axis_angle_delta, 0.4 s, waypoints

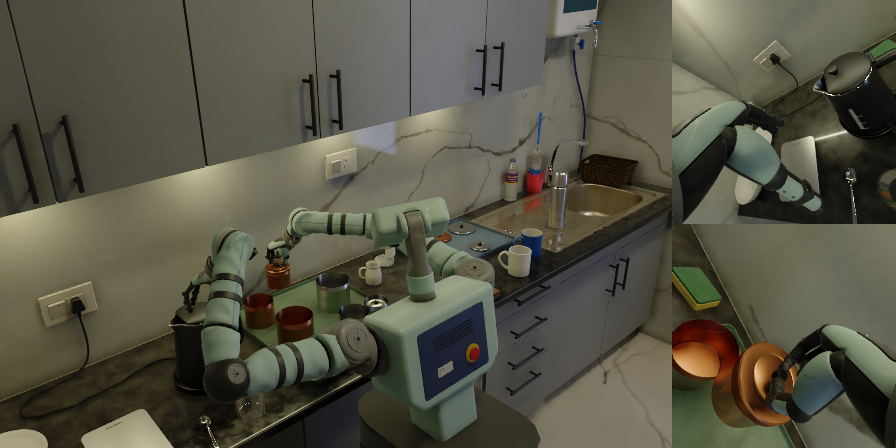R 698 27 183, 5 2 -100, 91 41 5, 4, tips 15 26 91, 15 48 92, 6 38 53. L 347 430 349, 0 0 -100, -87 -50 0, 81, tips 13 10 103, 18 -89 104, 3 -90 105. Base. Camera -811 911 1060, 74 -55 -39, -62 -79 -5

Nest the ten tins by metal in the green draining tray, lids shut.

right position: 0.0 -0.4 0.1; rotation: 1.00 0.00 -0.05 0.3; gripper: 0.0; thumb: 0.2 1.9 -1.1; index: 0.4 -1.7 -1.2; middle: 0.0 0.0 0.0
left position: 0.0 -0.4 0.1; rotation: 1.00 -0.06 -0.04 0.3
base: -0.1 3.9 0.0
